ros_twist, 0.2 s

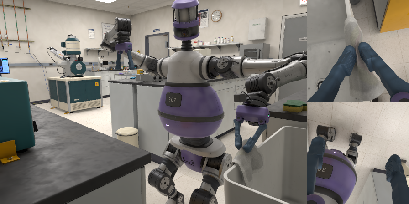R 409 -121 1107, 0 0 -100, 0 -100 0, 100. L 503 543 888, 62 4 -79, 6 -100 0, 5. Camera 1088 770 1130, -69 -70 -19, -71 71 -2

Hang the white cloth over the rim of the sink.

right_twist: {linear: {x: 0.000, y: 0.000, z: 0.000}, angular: {x: 0.00, y: 0.00, z: 0.00}}
right_gripper: {position: 0.100}
left_twist: {linear: {x: 0.003, y: -0.005, z: -0.021}, angular: {x: 0.04, y: 0.02, z: -0.05}}
left_gripper: {position: 0.006}
